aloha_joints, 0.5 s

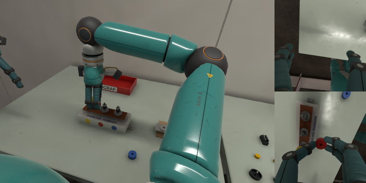R joints 133 49 -73 104 110 -95 -101, 442 -19 138, 1 1 -100, -99 -11 -1, 18, tips 0 -18 145, 12 16 145, -12 18 146. L joints 150 98 -96 113 -64 100 -44, 430 318 180, 0 0 -100, 0 -100 0, 126, tips 0 75 145, 12 -74 147, -12 -74 147. Torso joints 342. Base. Camera 23 -199 482, 83 9 -55, 15 -99 6
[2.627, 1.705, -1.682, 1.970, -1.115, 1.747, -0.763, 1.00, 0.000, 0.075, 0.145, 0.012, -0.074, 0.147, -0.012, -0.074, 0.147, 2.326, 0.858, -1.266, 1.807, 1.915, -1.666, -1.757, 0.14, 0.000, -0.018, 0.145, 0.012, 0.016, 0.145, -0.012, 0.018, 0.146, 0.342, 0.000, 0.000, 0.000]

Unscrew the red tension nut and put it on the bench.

[2.628, 1.705, -1.681, 1.969, -1.115, 1.748, -0.763, 1.00, 0.000, 0.075, 0.145, 0.012, -0.074, 0.147, -0.012, -0.074, 0.147, 2.419, 0.878, -1.409, 2.047, 1.969, -1.469, -0.498, 0.02, 0.000, -0.006, 0.141, 0.012, 0.009, 0.143, -0.012, 0.010, 0.143, 0.342, 0.000, 0.000, 0.000]
